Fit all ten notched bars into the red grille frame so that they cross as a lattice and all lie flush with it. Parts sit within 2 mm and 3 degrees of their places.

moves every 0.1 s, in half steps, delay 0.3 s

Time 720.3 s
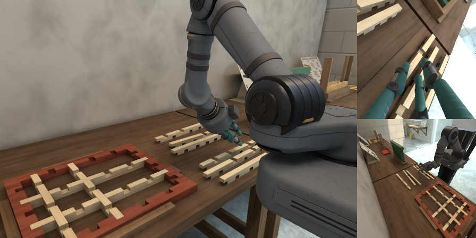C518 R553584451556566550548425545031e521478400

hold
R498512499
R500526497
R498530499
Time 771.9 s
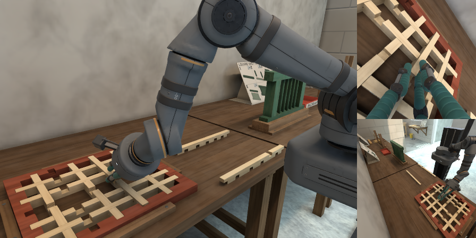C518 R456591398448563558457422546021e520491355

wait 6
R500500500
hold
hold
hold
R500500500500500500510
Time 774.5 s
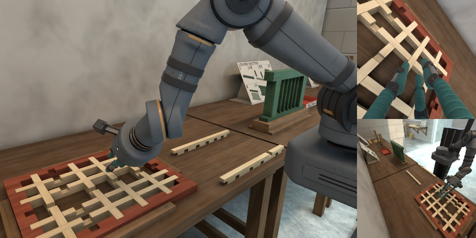C518 R458581399450563560459422548031e525483355

R616494533498548499500
R627498539498552499500
R631500540500554497500
R632500539500556497500
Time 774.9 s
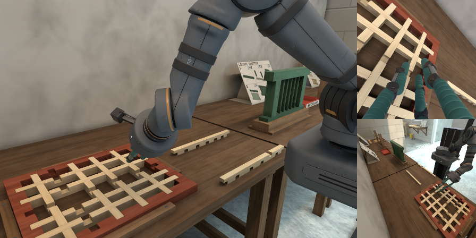C518 R474576403465564568470423557031e530478354

R634502537498556499500
R632502539498556499500
R632500539498556499500
R631500538498556499500
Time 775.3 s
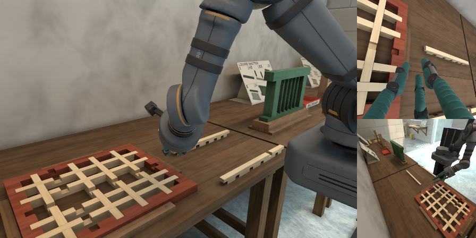C518 R501576411493565575494424565031e533475355

R631502538498556499500
R631504538498554499500
R623510534500550500500
R610514531500546500500
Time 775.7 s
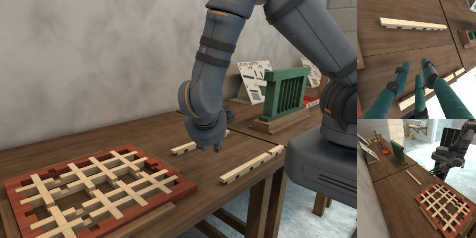C518 R529576419522567571520426564031e536472363

R590516524500538500500e508512559
R569518517500530500500
R546522510500520500500
R528524508500512500500
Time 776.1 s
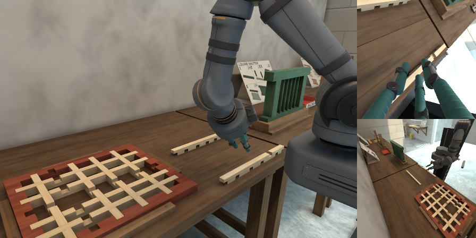C518 R555578427545568558542427553031e538471377

R512520505
R504514501
R500508500
hold
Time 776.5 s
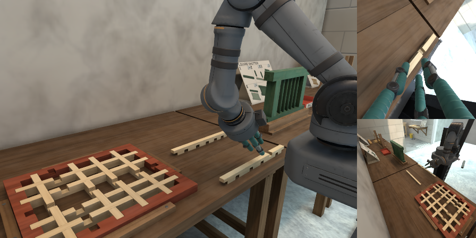C518 R566582430554568549550427546031e538474386

hold
hold
R498514499
R498528499497500500500
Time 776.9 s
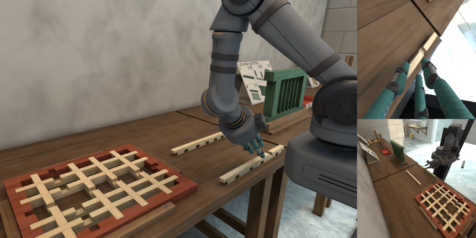C518 R567584430554568549551427546031e537476387

R498532499
R500526500
R500518500
R500510500
